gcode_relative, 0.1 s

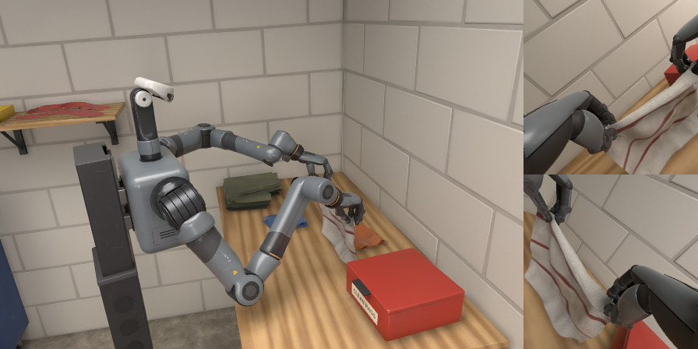R 612 -225 194, 24 9 -97, 96 13 25, 0, tips 17 42 121, 25 59 125, 6 59 125, -13 53 122. L 662 5 233, 20 -16 -97, -87 43 -25, 0, tips 18 -45 120, 25 -59 125, 6 -58 124, -13 -53 121. Base. Camera -120 -1192 844, 38 85 -37, 90 -43 -6

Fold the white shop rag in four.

T1 G91 G1 X-10.2 Y1.9 Z-9.1 A-0.2 B0.7 C0.0 S0.0
T2 G91 G1 X-11.2 Y2.1 Z-8.9 A0.2 B0.2 C0.0 S0.0
